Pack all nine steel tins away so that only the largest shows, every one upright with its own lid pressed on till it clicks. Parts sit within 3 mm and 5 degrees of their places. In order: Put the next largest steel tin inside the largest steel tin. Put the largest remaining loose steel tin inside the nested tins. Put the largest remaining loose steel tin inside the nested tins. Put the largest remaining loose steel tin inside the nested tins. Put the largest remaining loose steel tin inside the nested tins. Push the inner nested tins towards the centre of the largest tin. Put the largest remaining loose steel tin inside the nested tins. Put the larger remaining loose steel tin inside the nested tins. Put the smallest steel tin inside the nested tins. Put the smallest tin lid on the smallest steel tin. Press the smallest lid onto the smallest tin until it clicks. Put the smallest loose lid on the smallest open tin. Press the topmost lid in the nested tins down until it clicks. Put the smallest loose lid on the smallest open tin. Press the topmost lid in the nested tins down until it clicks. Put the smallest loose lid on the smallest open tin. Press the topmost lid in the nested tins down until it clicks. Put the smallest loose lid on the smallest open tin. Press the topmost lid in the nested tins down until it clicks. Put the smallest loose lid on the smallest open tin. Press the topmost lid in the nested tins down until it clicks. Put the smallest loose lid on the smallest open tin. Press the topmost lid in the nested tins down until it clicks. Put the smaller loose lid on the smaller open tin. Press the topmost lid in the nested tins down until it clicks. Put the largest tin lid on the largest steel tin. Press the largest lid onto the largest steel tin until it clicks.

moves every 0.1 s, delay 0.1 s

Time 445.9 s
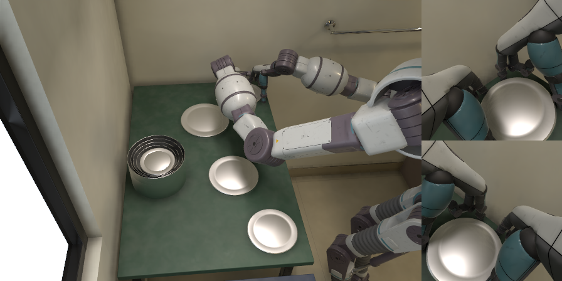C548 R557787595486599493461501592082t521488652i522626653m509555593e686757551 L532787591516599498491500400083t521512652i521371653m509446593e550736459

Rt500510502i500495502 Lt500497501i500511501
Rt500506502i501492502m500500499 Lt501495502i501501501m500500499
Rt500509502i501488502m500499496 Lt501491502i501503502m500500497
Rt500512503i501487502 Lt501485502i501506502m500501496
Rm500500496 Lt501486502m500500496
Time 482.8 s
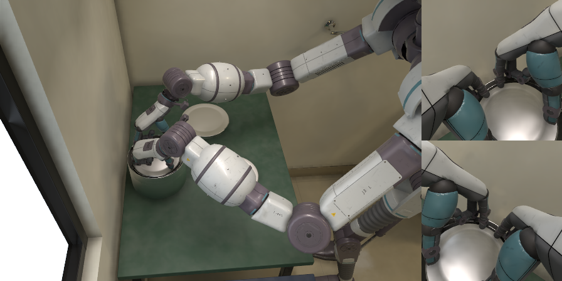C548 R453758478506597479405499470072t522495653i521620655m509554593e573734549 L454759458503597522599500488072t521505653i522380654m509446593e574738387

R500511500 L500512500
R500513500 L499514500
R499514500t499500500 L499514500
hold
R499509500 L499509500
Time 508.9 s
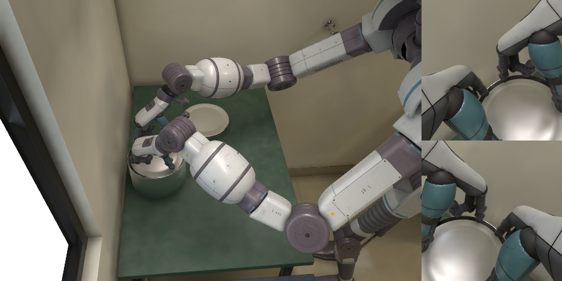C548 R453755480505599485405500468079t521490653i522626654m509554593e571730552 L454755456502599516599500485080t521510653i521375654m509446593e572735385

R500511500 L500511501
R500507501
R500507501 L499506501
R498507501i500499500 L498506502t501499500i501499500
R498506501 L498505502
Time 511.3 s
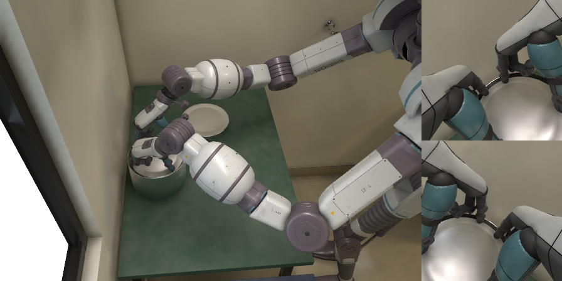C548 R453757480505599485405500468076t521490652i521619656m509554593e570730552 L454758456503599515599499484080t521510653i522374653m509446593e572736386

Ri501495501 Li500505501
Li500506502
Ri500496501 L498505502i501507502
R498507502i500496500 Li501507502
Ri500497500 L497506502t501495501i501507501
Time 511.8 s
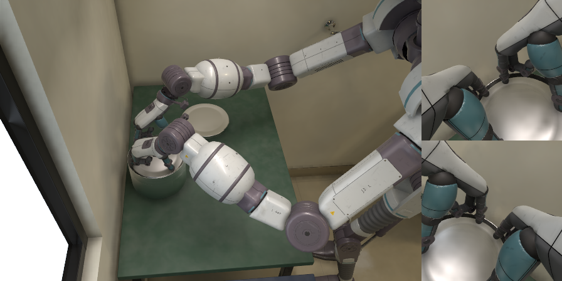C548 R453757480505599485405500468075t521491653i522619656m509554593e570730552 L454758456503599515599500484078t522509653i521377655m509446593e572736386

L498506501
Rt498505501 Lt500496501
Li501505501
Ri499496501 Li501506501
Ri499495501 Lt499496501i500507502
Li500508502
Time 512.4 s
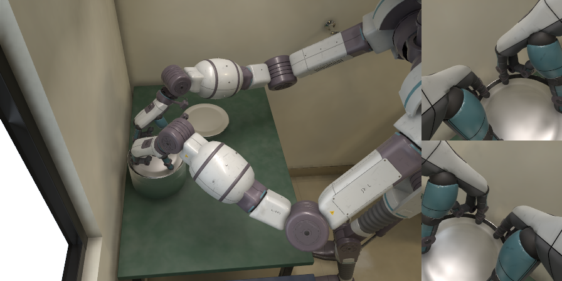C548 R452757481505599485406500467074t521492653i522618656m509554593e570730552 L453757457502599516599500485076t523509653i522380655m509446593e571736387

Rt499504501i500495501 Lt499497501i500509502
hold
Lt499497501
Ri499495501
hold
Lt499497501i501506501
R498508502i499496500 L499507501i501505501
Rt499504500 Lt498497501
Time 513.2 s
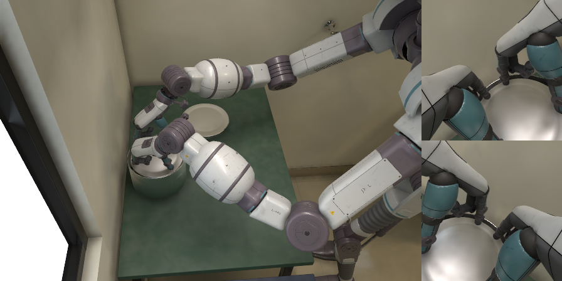C548 R452757481505599485406500467074t521491653i522617656m509554593e570730552 L453757457502599516599501485075t522509653i522384656m509446593e572736387

R498508503i499497500
L499507501t498497501i500504501
R498507503t499505501 L498507502i500503500
Ri499496501
L499507501t499497501i501501500
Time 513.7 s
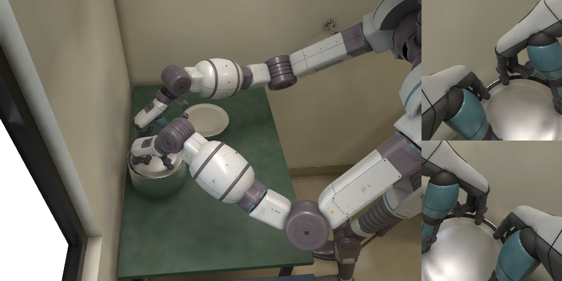C548 R452757481505599485406500467075t522491652i522617656m509554593e570730552 L453757457501599516599501485075t521510653i521384656m509446593e571736387

Ri499495501
hold
Ri499496500 Lt500498500
Ri499497500
Li502502500
hold
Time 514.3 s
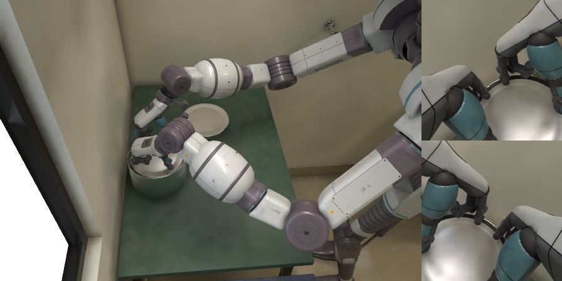C548 R452757481505599485406500467074t522491652i522617656m509554593e570730552 L453757457501599516599501485075t521510653i521384656m509446593e571736387

Li502502501
Lt500497501
Ri499496501 Li502503501
hold
hold
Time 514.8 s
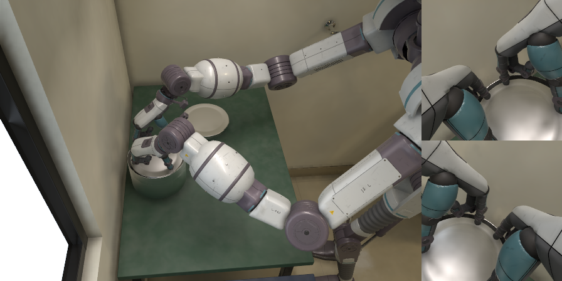C548 R452757481505599485406500467074t522491652i522617656m509554593e570730552 L453757457501599516599501485075t521510653i522384656m509446593e571736387

hold
Ri499497500 Li501502501
Ri499498500 Lt500497501
Li501502500
Li501501500
Ri499498500 Li501500500
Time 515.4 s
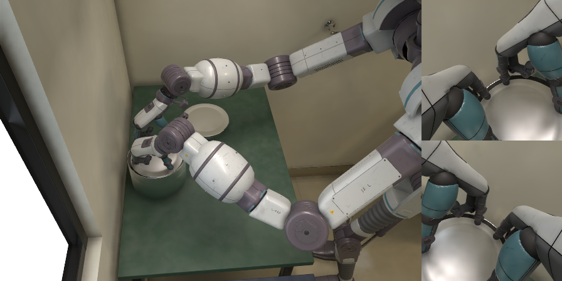C548 R452757481505599485406500467074t522491652i522617656m509554593e570730552 L453757457501599516599501485074t521509653i522384656m509446593e571736387

Lt501497500i501500500
hold
Li501500500
Lt501497501i501500500
Lt501496501
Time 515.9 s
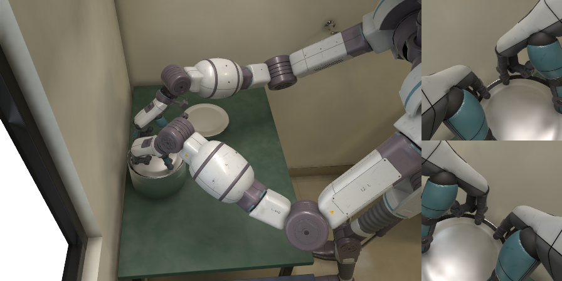C548 R452757481505599485406500467074t522491652i522617656m509554593e570730552 L453757457502599515599501485075t521510653i522383656m509446593e571736387

Ri499497501
Lt501495501i501501500
hold
Lt501494501
Ri499499500 Li500502501
Ri499500499 Lt501495501i501503501
Ri499501499 Li501504501
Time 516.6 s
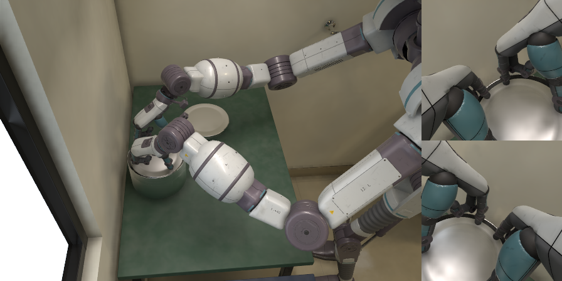C548 R452757481505599485406500467073t522492653i522616656m509554593e570730552 L453757457502599515599500485075t521509652i522383656m509446593e571736387

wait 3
Ri499499500
hold
Ri499498500 Li500504501
Rt498504500
Ri500497501
Ri500496501
L499506500i500503500
R499505501t498505501i500496501 L499504500i501502500
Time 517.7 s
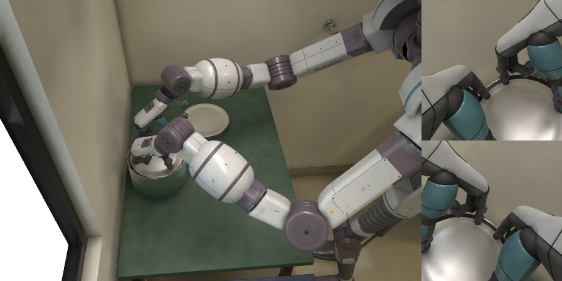C548 R452757481505599485406500467074t522492652i522617656m509554593e570730552 L453757457502599515599501485074t521509652i522384656m509446593e571736387

R499501501 L499500500
R499496501i500495501 L500495500
R499492501 L500492500
Rt501497501i499500500 L500493500t499503500i499495499
Rt501495500i499510498 Lt499505500i499491499
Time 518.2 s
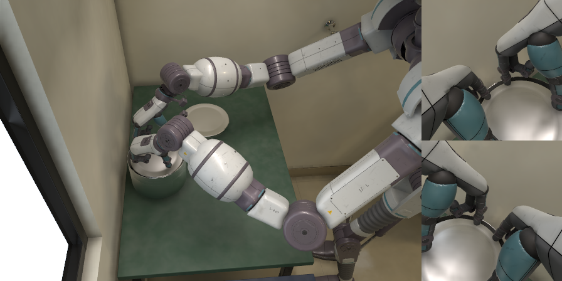C548 R451754481505599486406500467067t520496653i522613657m509554593e570729552 L453755457502599515599500485069t522505653i523385656m509446593e571735387

Ri500512498 Li499491498
Rt501498500i500509498
Li500497499
R501501500 L500501500
R502497501 L501496500i500499500
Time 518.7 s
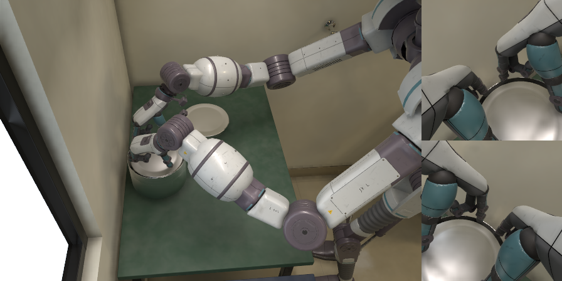C548 R451754481505599486406500467079t521490653i521625654m509554593e569729552 L453755457502599516599500485079t521509653i522375654m509446593e570735387

R503491503500501500500 L502489502
R509488513500504500500 L505483510500502500500
R517488525500506500500 L509481521499504500500
R525495538501509499500 L514487531499506500500
R529500545501511499500 L517493538499507500500
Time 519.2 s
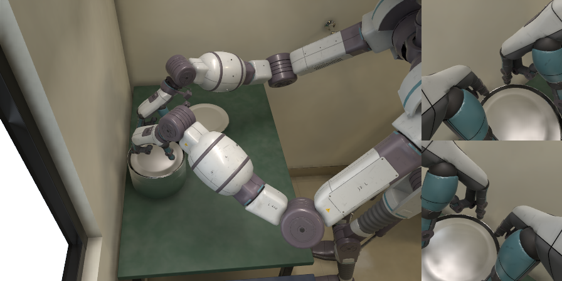C548 R456749488504599486404500473079t521491653i521625654m509554593e572730557 L455747462503599515598500481080t521510653i522374654m509446593e569733388

R532507547502512499500 L519502540499508500500
R531510546502512499500 L518505538499508501500
R521508531501508499500 L512505526499505501500
R509505514 L505503511
R501501502 L500502501500501499500
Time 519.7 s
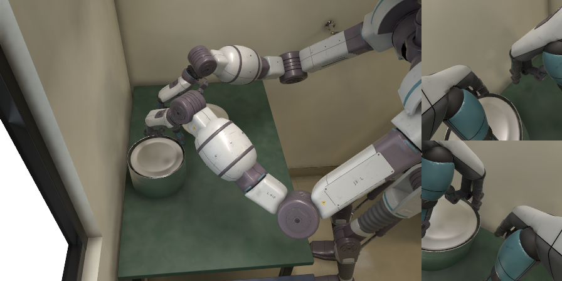C548 R470752508502599487400500491079t521491653i521625654m509554593e586738572 L463747480503599513596501470080t521510653i522374654m509446593e568735395

hold
hold
hold
R500500500e501504494
Re503511484
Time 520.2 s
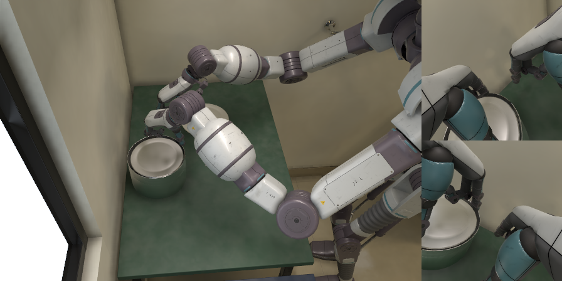C548 R469752508502599487400501490079t521491653i521625654m509554593e586738573 L463748480504599513595500470080t521510653i522374654m509446593e567735395

Re505517475
Re505518471
Re504513477
hold
hold
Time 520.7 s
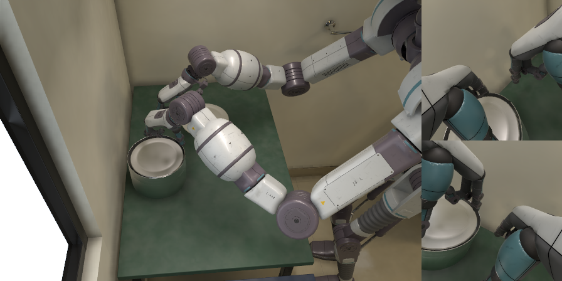C548 R469752508502599487400501490079t521491653i521625654m509554593e588745562 L463748479504599513595500470080t521510653i522374654m509446593e567735395

hold
hold
R500501500
R501501501t500498499i500502499 Lt500501500
R504503508501502500500t500496499i500504499 L502500504t500504499i500497499
R508505516501504499500t500496499 L505501510500501500500i500496499
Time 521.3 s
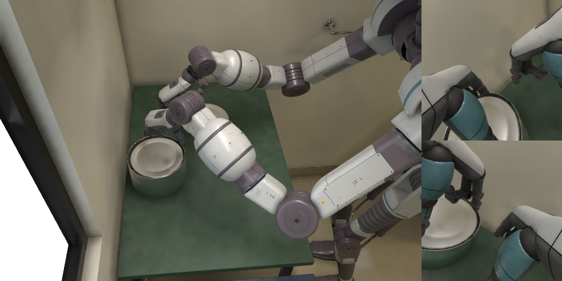C548 R470752508502599487400501490079t521490653i521624654m509554593e589745562 L463748479504599513595500470081t521510653i522374654m509446593e567735395

R516507527501506499500i500505498 L509505520499504500500
R522508535501508500500 L513508528499506501500
R528510541501510500500 L515511534499507501500
R530510543501511500500 L517513536499507501500e501504514
R530509544501512500500 L517514537499507500500
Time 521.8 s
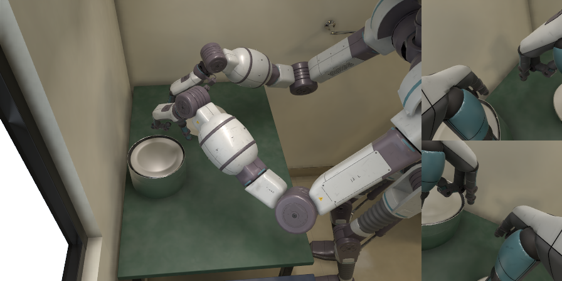C548 R480756525501599489400501504082t521486652i521624654m509554593e599749569 L468751492504599511592501462085t521513652i522372653m509446593e568737400

R529510543501512500500 L517515537499507500500
R529511543501511500500 L516516536499507500500
R530512544501511500500 L516516537500507500500
R530512544501511500500 L516516536500507501500
R530514543501511499500 L517519536499507501500
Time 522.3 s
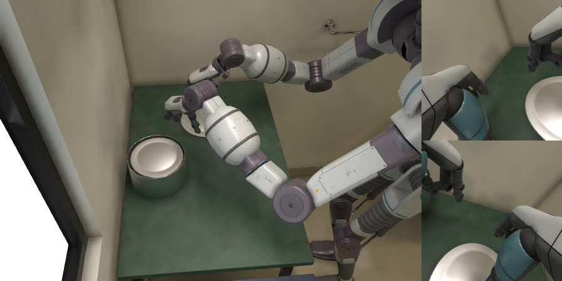C548 R495761547498599490403500525082t521486652i521624654m509554593e618754580 L477759511505599509587500451085t521513652i522372653m509446593e568739409

R528518542501511499500 L516522534499506500500
R525522537501510500500 L514525532500506500500
R518527527501507500500 L509529523500505500500
R511528516501504500500 L506530514
R504524507 L502525505
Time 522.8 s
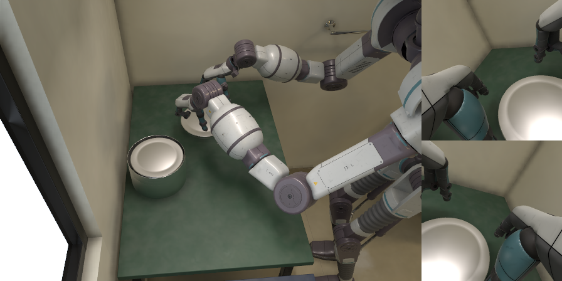C548 R507772566496600492408500540082t521486652i521624654m509554593e636757587 L483772526505600507581500442085t521513652i522372653m509446593e571743419

R501518501 L501519501
R500509499 L500508500
L500503500
hold
hold
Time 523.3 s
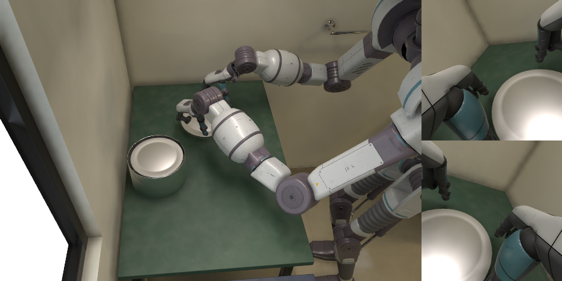C548 R507778566496600492409500541082t521486652i521624654m509554593e640758586 L484778527505600507581500442085t521513652i522372653m509446593e573745420

hold
R499500500 L500500500
R500499500 L500499500
hold
hold
R500500500
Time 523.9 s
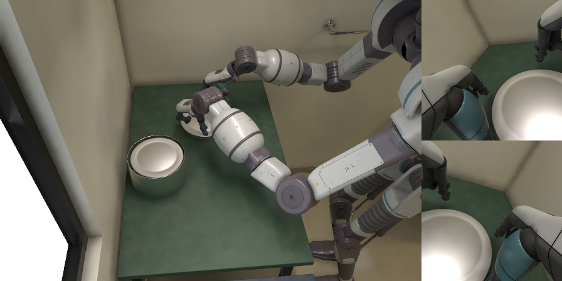C548 R507778566496600492409500540082t521486652i521624654m509554593e640758586 L484778527505600508581500442085t521513652i522372653m509446593e573745420

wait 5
R500502500 L500502499
R501505500 L500505498
R501511500 L500511498
R501515500 L500516499499501500500e501502498
R501517500 L500519500e501502498
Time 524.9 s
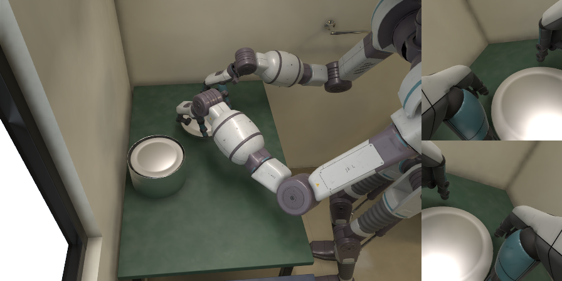C548 R508781566496600492409500541082t521486652i521624654m509554593e641759585 L484781526505600507581500442085t521513652i522372653m509446593e574745420

R500517500 L499518500500500500500
R499513500 L499513499
R500509500i500506498 L500508500
R501504500i500507498 L500504500
R501504500i500508498
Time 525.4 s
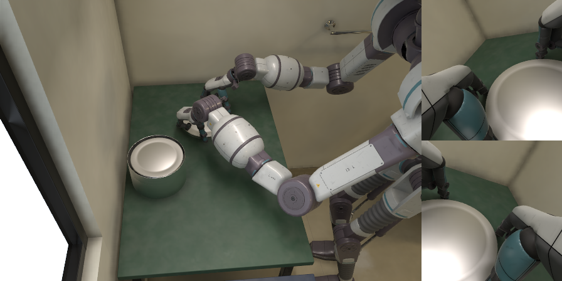C548 R508786566496600492409500541083t521486652i521625654m509554593e643760584 L484787526505600507581500441085t521514652i522372653m509446593e574746419

R500504500
Ri501503499 Li500498499
R500503500501500500500t500501500i500499500 Lt501499500i500502500
Rt500505501i500494502 Lt501495501i500505501
Rt500508501i500491502 Lt500492501i500507501
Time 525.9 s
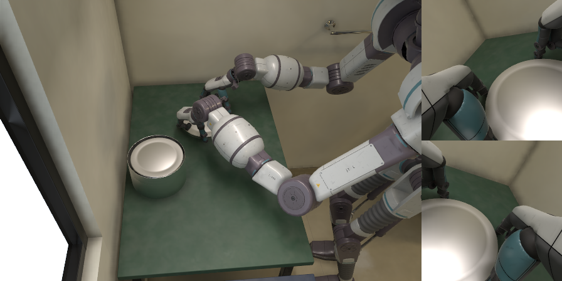C548 R508787566497600492409501541085t521487652i522630653m509554593e643760584 L484787526505600507581500441084t521514652i522374654m509446593e574746420

Rt500511502i500489502 Lt500488502i500499500
Rt500514502i500488501 Lt500487501
Rt500507502i500499500 Lt500495501i499500500
Rt501508502i501497501m500500497 Lt500492502i500506501m500500498
Rt501511502i501494502m500499496 Lt500489503i500510503m500501496
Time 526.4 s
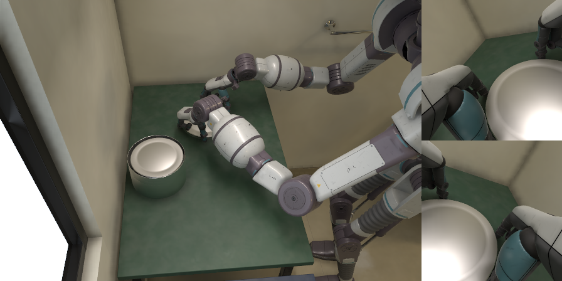C548 R508786566497600492409500541075t521493653i521621655m509554593e643760584 L484787526506600507581499441077t521507652i521376654m509446593e574746419

Rt501511502i501493502m500499496 L499504500
Rt501511502m500500496 Lt501487502i501508502m500500496
Ri501493501m500500496 Lm500500496
Rm500500496 Lm500500496
Rm500500496 Lm500500496
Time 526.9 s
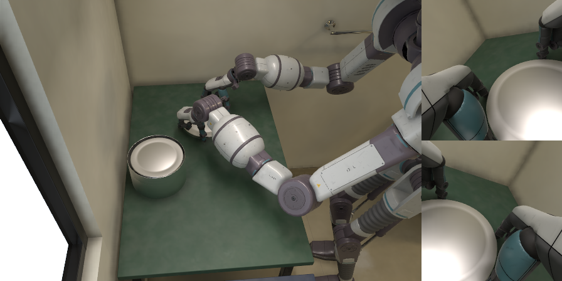C548 R508786566497600492409500541073t521494653i521619656m509554586e643760584 L484787526506600507581499442072t520505653i521380655m509446586e574746419

R499505500 L499504501
R499500500t501511502m500500496 L499499501m500500496
R499493499 L500493499
R499481493500498500500 L502481493500498501500t503492501i500507501m500499497
R498469485500495501500t503507501i501493502m500501498e489493506 L507469484500495500500
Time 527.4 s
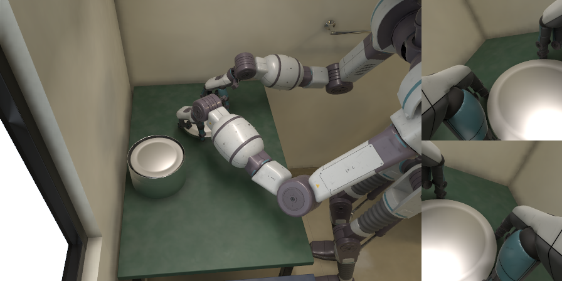C548 R508785566497600492409501541068t519498654i521618655m509554580e642760584 L484785525505600506581499442067t519501654i521382656m509446581e574746419

R498464475500492501500 L512464471501492500500m500498498
R498465466500489500500 L517466461501489500500t502494501i501505501
R498468460500487499500 L518469455500488499500t502494501
R496469458499487500500 L518470453500487499500
R496471457499486500500 L519471453500487499500
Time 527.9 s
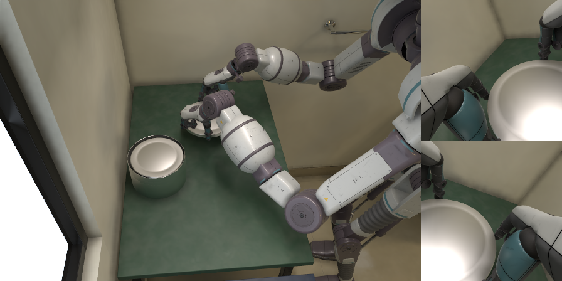C548 R507768552498600493403500525067t519499654i521617656m509555579e635757586 L490768507504600508590500456065t518499654i520384656m509444578e578748407

R497473455499486499500 L521474453500486499500e514503468
R497471454499486499500 L521473452499486499500
R496472453499486500500 L521474452499486499500
R496474451500485500500 L521475452500486499500
R496477451500485500500t505506501i501496501m500501500 L521477453500486499500
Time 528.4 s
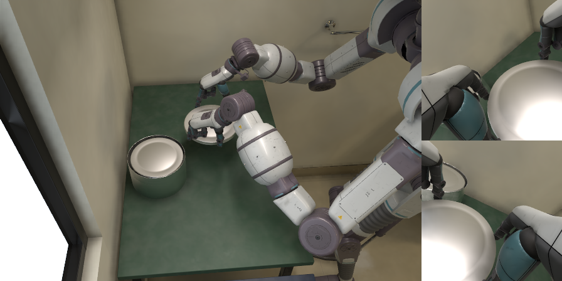C548 R505754530500600492400500501067t519498654i521617656m509555579e622755583 L500754483502600509598500480064t518498654i520384656m509444578e586750391

R497483454499486499500 L519484457499487500500
R497491460499489499500 L517492464499489499500
R498501473499492500500i500495501 L512501477499493499500
R499506485499496500500 L506506489
R500506494 L503506498500499500500
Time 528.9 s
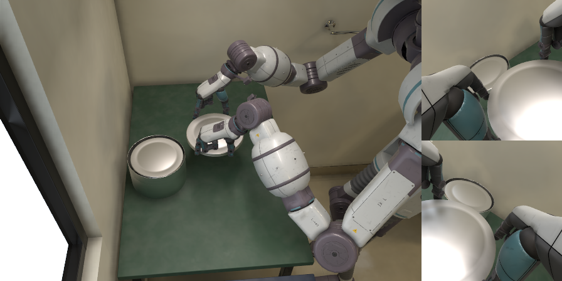C548 R504749512502600493402500482067t520498654i520616656m509556579e610753576 L508750465500600509600500498064t519498654i520384656m509444578e595751380

hold
R500500498i501497500 L501499501500500500500
L500499501
Rt505507501
R497497497t502507501i502499500 L497497501
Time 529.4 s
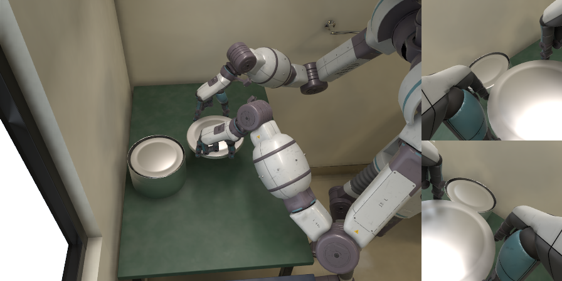C548 R504750512502600492402500481066t520498654i520613657m509556579e611753575 L508751464501600509600500499064t518498654i520384656m509444578e596752379

R491493495 L491493499
R480492490 L479492494
R468494485 L468494489e484488497
R456496481 L456496485
R449497478 L449497482
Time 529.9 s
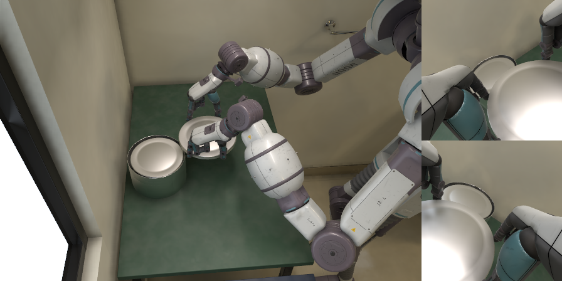C548 R495748508502600492402501481062t519500654i520610657m509556579e604751572 L499748460501600508600499499064t518498654i520384656m509444578e592749378

R446500477 L445500481
R446500477 L445501481
R447501478 L446501482
R448502477e464474482 L447502482
R453505479e468472491 L452505484
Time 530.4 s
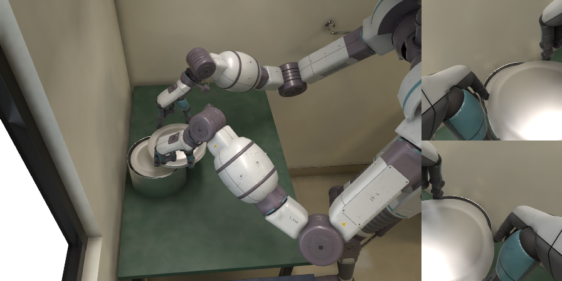C548 R468748498503600492402502481061t519502654i520610657m509556579e584742558 L471749450501600508600499498064t517498654i520384656m509444578e581741379

R460506483e473473497 L460507487
R473507488e483481500 L473507492
R485506492e491489503 L485506497
R495503496 L494504500
hold
